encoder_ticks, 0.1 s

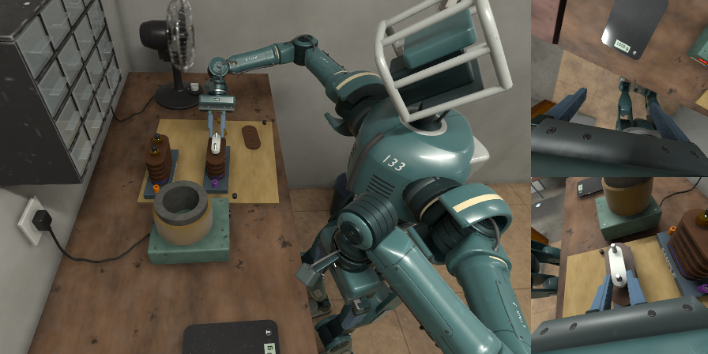R joints 90 89 -96 95 -46 71 -79, 413 -384 1041, 19 68 -71, 96 -26 0, 25. L joints 107 63 -74 123 -65 110 -114, 329 248 1178, 0 -1 -100, 0 -100 1, 110. Torso joints 445. Base. Camera 562 462 1747, -25 -64 -72, -95 30 6
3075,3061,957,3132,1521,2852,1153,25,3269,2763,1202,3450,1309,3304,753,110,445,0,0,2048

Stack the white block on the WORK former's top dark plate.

3067,3061,953,3132,1521,2843,1146,0,3269,2764,1202,3450,1309,3304,753,110,445,0,0,2048
